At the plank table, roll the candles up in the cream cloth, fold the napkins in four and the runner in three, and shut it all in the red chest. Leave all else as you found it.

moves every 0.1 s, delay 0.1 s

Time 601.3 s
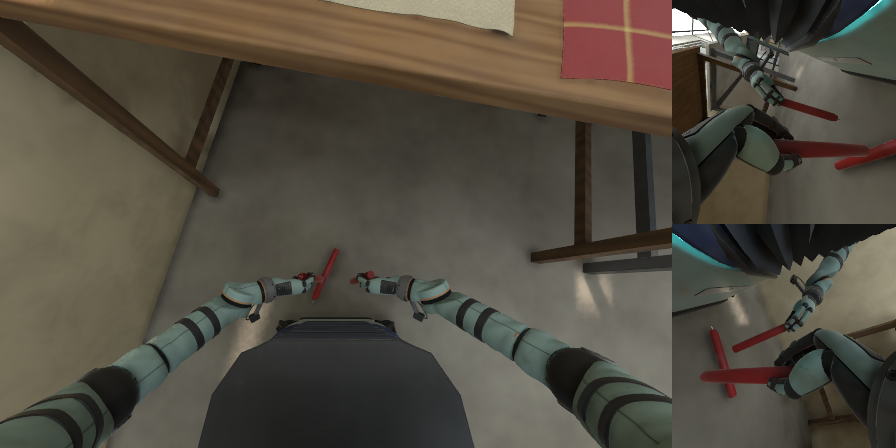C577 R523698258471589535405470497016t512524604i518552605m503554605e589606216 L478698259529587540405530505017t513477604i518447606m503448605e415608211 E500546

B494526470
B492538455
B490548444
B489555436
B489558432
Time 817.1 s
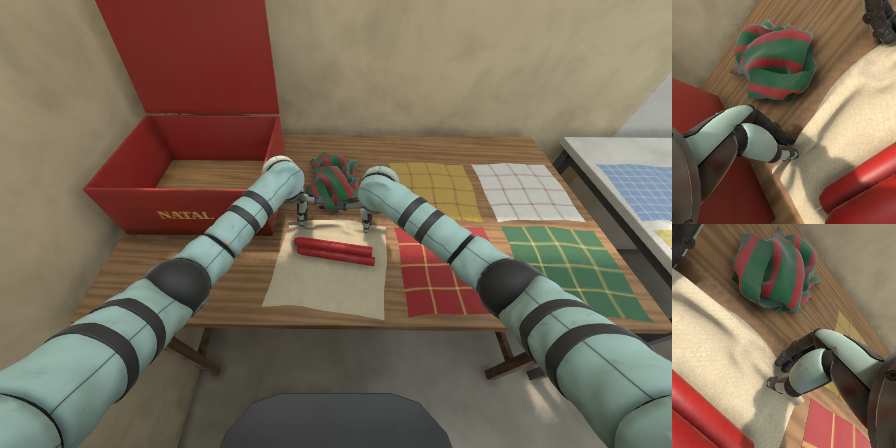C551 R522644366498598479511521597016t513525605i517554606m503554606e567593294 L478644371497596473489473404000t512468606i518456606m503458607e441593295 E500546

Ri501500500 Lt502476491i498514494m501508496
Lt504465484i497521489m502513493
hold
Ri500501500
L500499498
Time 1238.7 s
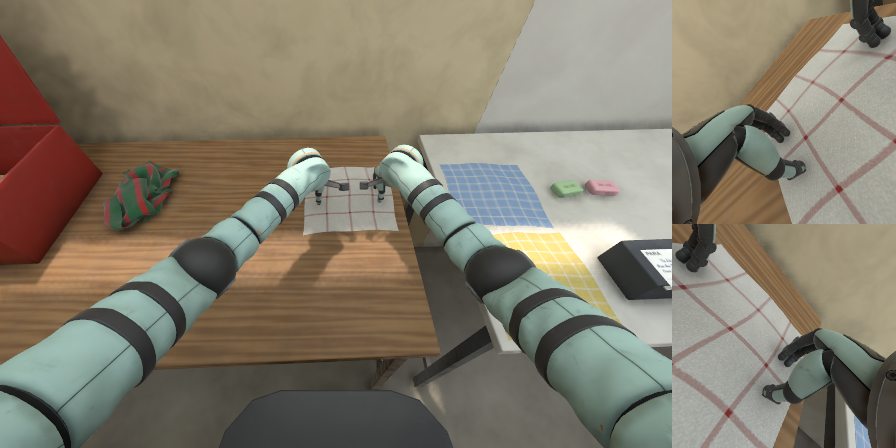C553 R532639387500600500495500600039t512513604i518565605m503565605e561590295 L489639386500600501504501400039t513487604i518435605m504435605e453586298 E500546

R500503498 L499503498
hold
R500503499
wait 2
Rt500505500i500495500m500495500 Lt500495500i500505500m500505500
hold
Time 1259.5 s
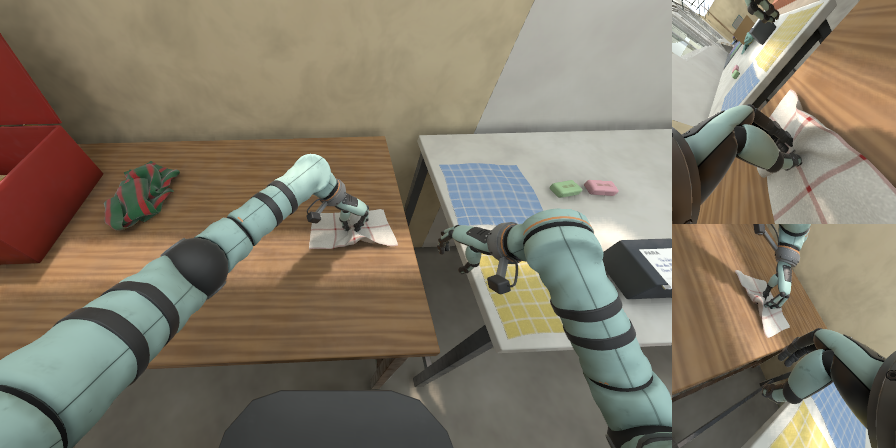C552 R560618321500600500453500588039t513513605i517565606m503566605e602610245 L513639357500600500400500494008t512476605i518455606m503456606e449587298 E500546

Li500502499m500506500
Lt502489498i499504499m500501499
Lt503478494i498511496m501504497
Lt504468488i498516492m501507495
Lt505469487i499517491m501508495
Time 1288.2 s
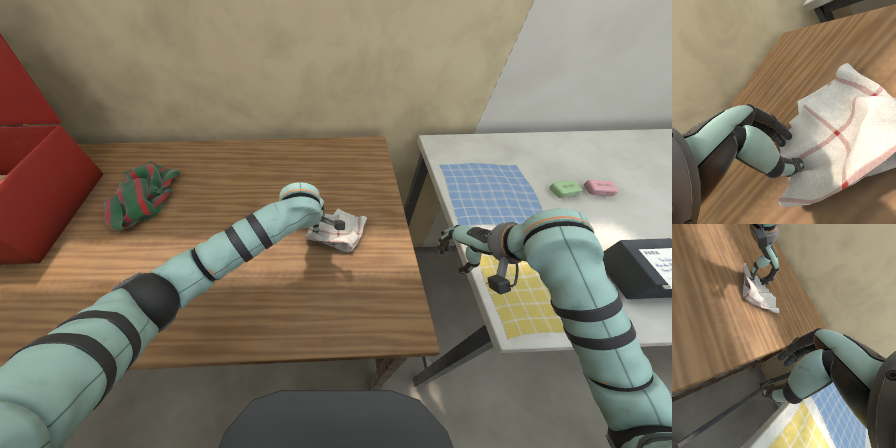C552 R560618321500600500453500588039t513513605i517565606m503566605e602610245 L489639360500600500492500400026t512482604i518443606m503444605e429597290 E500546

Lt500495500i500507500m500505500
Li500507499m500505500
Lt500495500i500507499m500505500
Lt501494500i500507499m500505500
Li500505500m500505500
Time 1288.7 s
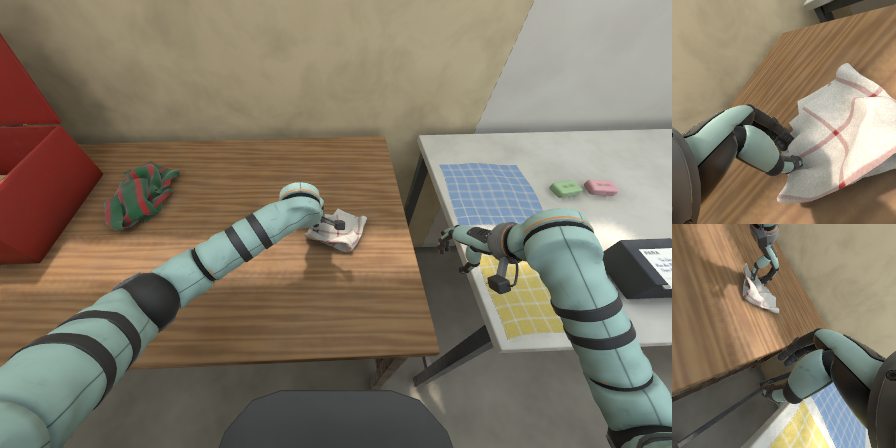C552 R560618321500600500453500588039t513513605i517565606m503566605e602610246 L489639360500600500492500400015t512479605i518451605m503451605e429597290 E500546

Lt501498500i500505500m500505500
Li500505500m500505500
Li500506499m500506500
Li500507499m500506500
Li499506498m500506499
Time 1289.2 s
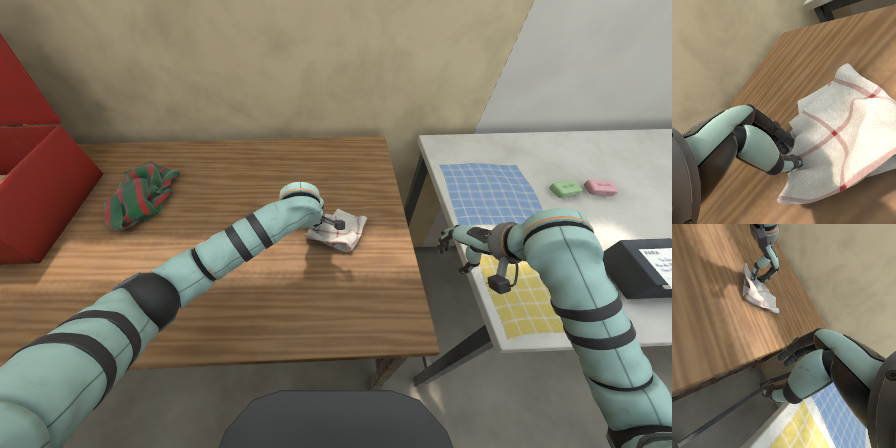C552 R560618321500600500453500588039t513513605i517565606m503566605e602610245 L489639360500600500492500400009t512479605i518458605m503458606e429597290 E500546

Lt501491499i499503499m501502499
Lt502480495i498509496m501506497
L499502499t503470489i498513493m501508495
Lt504469487i498514492m501510494
Lt504471488i499513493
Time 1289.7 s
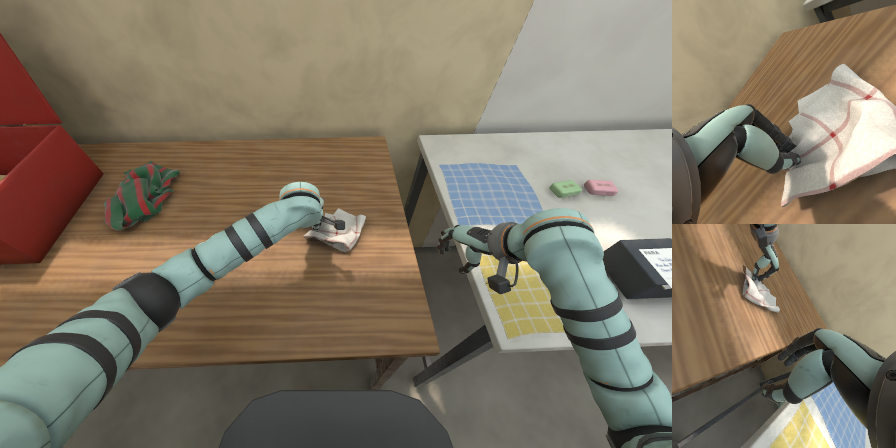C552 R560618321500600500453500588039t513513605i517565606m503566605e602610246 L489639360500600500492500400000t512475604i517463603m504462605e429597290 E500546

hold
hold
L500503500t504470488i498514492m501509495
hold
L499502500
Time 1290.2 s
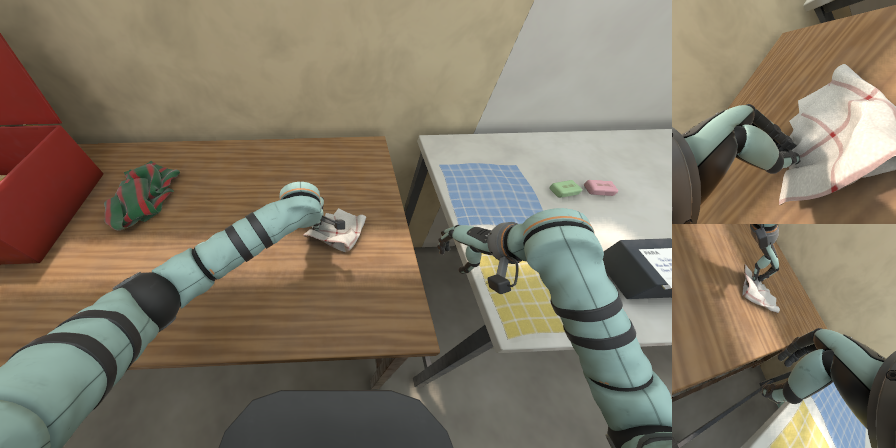C552 R560618321500600500453500588039t513513605i517565606m503566605e602610246 L489638360500600500492500400000t512474605i517463604m504461605e429597290 E500546

hold
Li498515491
L500503500
hold
L499502500
hold
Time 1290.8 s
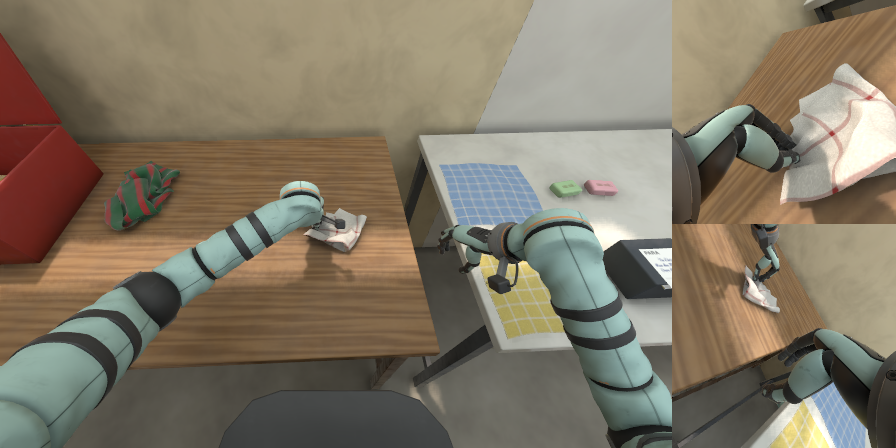C552 R560618321500600500453500588039t513513605i517565606m503566605e602610246 L489638361500600500492500400000t512473605i517462604m504461605e429597290 E500546

hold
L500503499
hold
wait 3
L499498499
L499492499
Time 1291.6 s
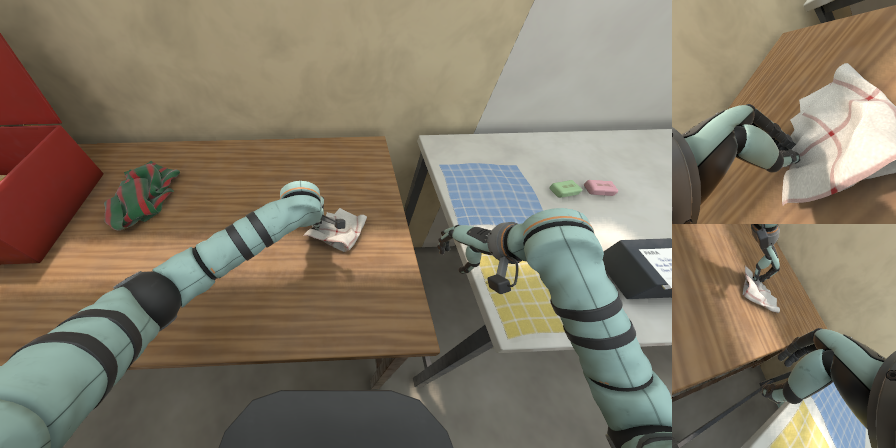C552 R560618321500600500453500588039t513513605i517565606m503566605e602610245 L489638361500600500492500400000t512473605i517462604m504461605e429597290 E500546

L500485500
L500479499
L501476498
L502476499
L501485499
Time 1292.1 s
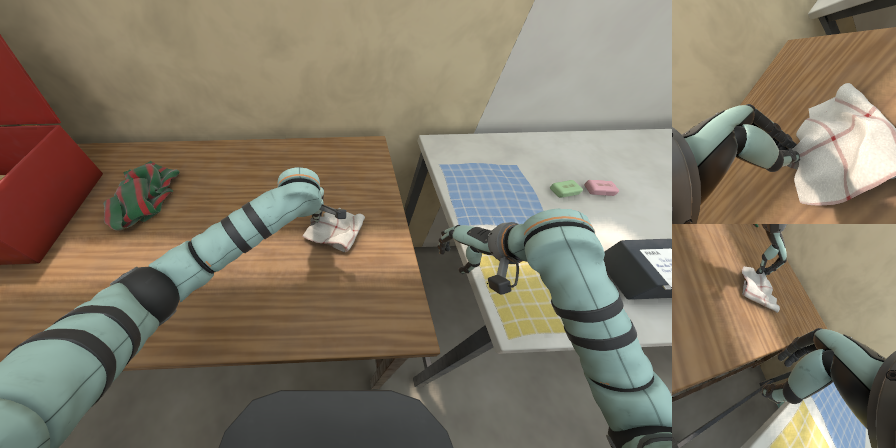C552 R560618320500600500453500588039t513513605i517565606m503566605e602610245 L490628360500600500492500400000t513473605i517462604m504461605e429595292 E500546

L500495499
hold
hold
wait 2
L502490498
L505480498
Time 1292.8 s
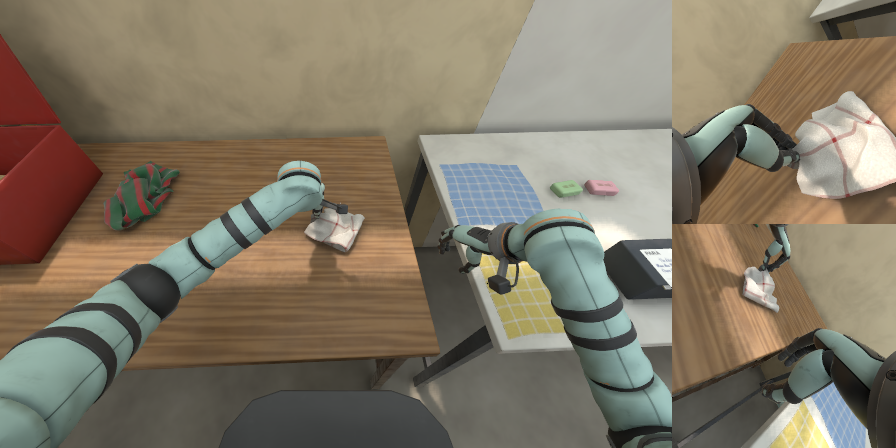C552 R560618320500600500453500588039t513513605i517565606m503566605e602610245 L491625360500600500492500400000t513472605i517462604m504461605e430594292 E500546

L508472498
L509468497e508488510
L509467497
L509466497
L509467497
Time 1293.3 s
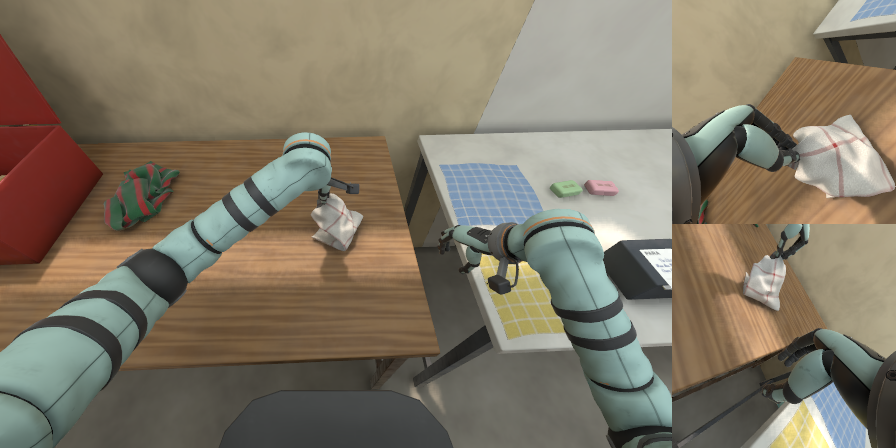C552 R560618320500600500453500588039t513513605i517565606m503566605e602610245 L496609359500600500492500400000t513472605i517462604m504461605e434589297 E500546

L509467496
L508466496500501500500
L507466497500502500500
L506466496500503500500
L505466496500503500500
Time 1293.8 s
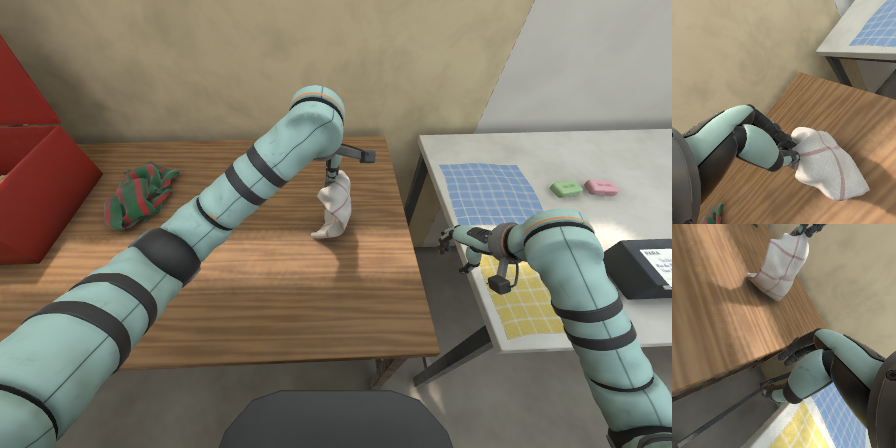C552 R560618320500600500453500588039t513513605i517565606m503566605e602610245 L500591358500600500489500401000t513472605i517462604m504461605e440581301 E500546

L505466496500502500500
L505467496500502500500e507480509
L504473497500502500500
L502482498
L501490498
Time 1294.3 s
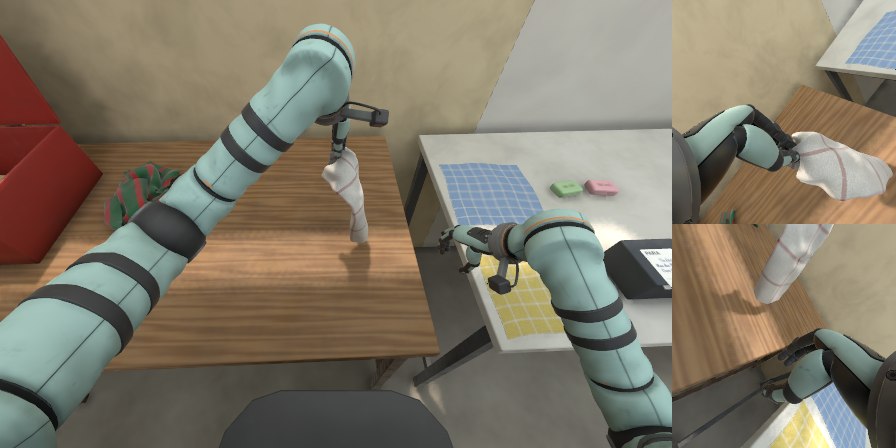C552 R560618320500600500453500588039t513513605i517565606m503566605e602610245 L503576357500600500485500401000t513472605i517461604m504461605e444573305 E500546

hold
hold
hold
hold
hold
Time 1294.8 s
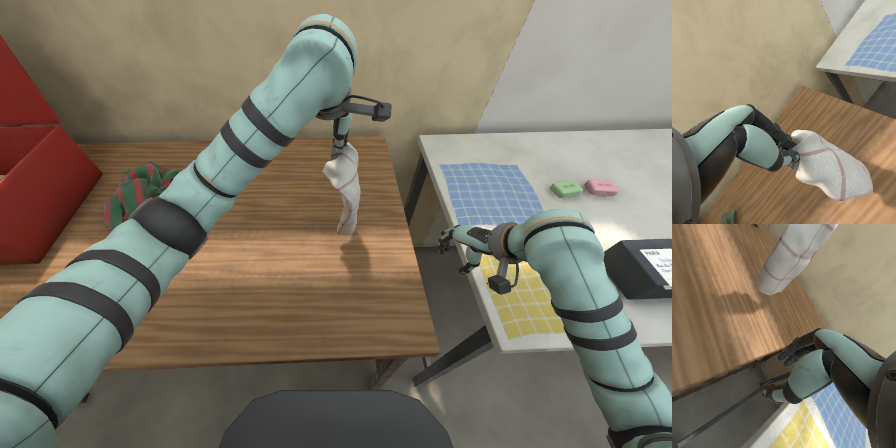C552 R560618320500600500453500588039t513513605i517565606m503566605e602610245 L503575356500600500485500401000t513472605i517461604m504461605e444572305 E500546

hold
hold
hold
hold
hold
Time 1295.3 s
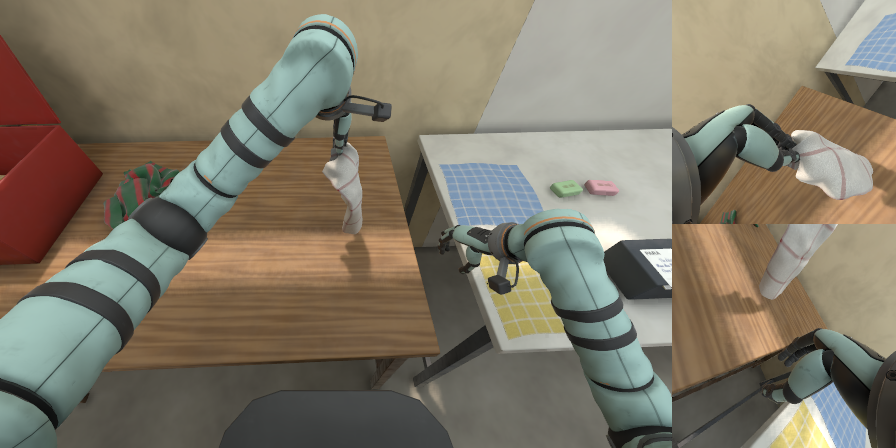C552 R560618320500600500453500588039t513513605i517565606m503566605e602610245 L503575356500600500485500401000t513472605i517461604m504461605e444572305 E500546

hold
hold
hold
hold
hold
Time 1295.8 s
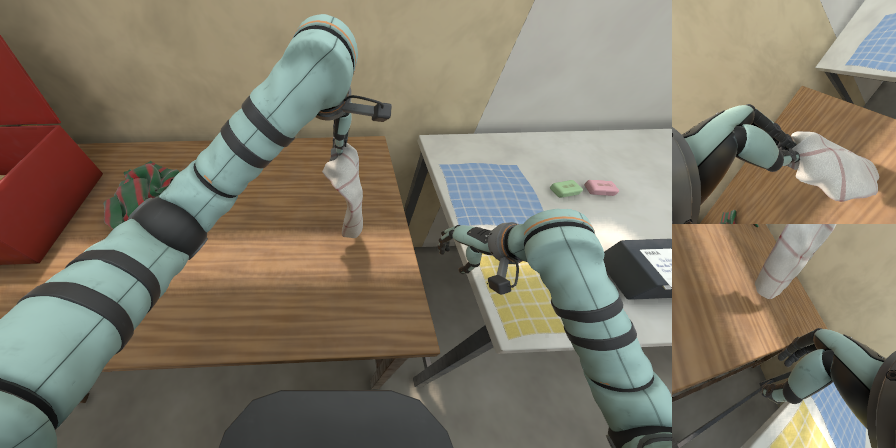C552 R560618320500600500453500588039t513513605i517565606m503566605e602610245 L503575356500600500485500401000t513472605i517461604m504461605e444572305 E500546

hold
hold
hold
hold
hold
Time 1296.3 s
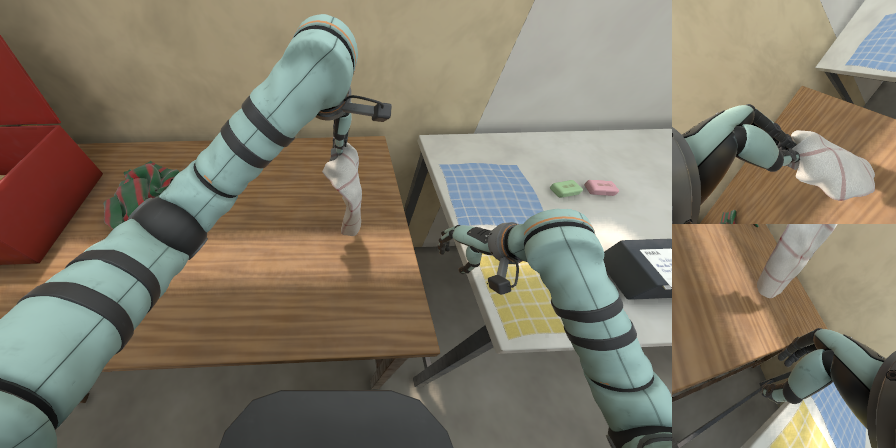C552 R560618320500600500453500588039t513513605i517565606m503566605e602610245 L503575356500600500485500401000t513472605i517461604m504461605e444572305 E500546

hold
hold
hold
hold
hold
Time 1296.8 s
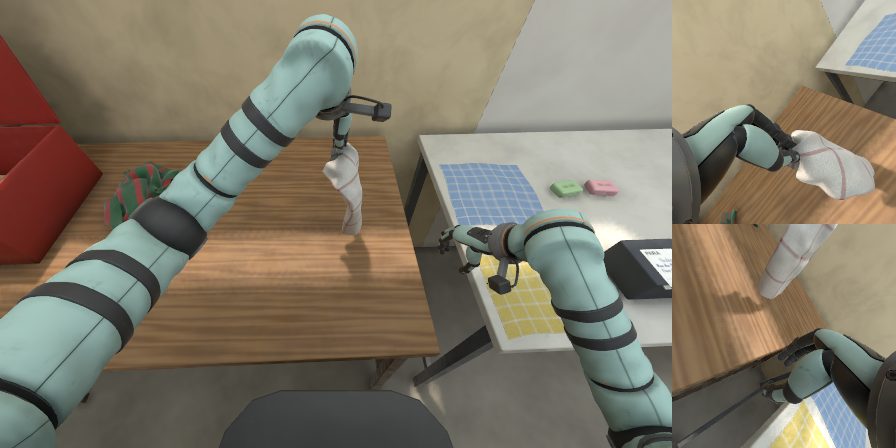C552 R560618320500600500453500588039t513513605i517565606m503566605e602610245 L503575356500600500485500401000t513472605i517461604m504461605e444572305 E500546

hold
hold
hold
hold
hold
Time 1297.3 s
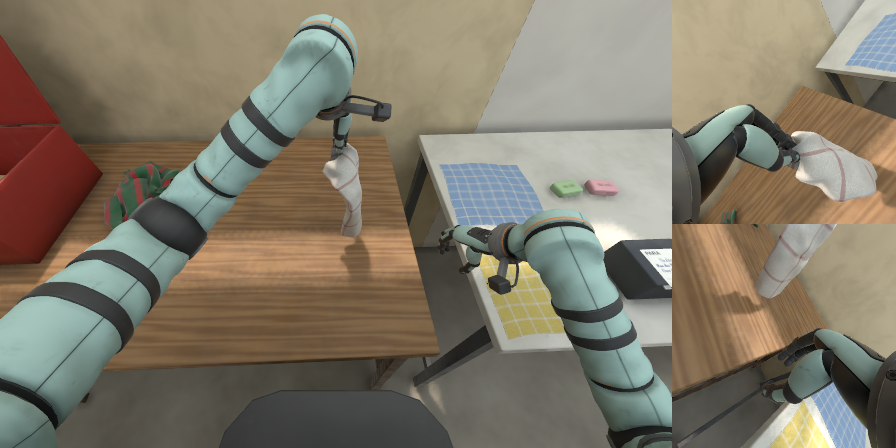C552 R560618320500600500453500588039t513513605i517565606m503566605e602610245 L503575356500600500485500401000t513472605i517461604m504461605e444572305 E500546

hold
hold
hold
hold
hold
